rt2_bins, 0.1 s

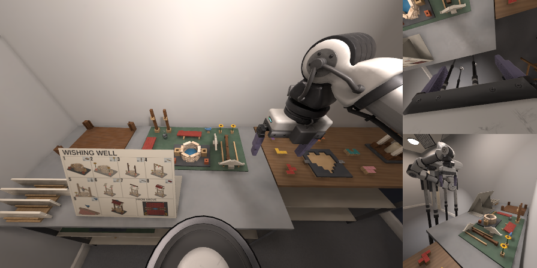R 485 -196 356, 1 0 -100, 0 -100 0, 110. Base. Camera 251 3 642, 72 2 -70, 3 -100 0

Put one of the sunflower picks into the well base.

0 146 128 119 128 125 128 93 128 128 128
